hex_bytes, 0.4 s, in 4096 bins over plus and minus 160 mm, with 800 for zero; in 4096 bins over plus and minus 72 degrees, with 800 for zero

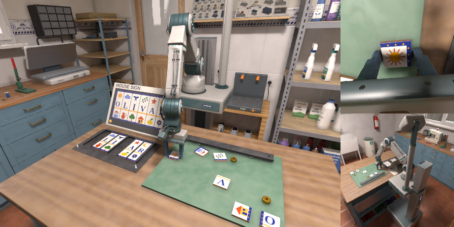R -1 509 655, 0 100 0, -92 0 39, 57. Base. Camera 531, -1 43 90, 100 3 0

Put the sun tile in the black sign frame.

7FC7FB7FE800800800A5A800800800
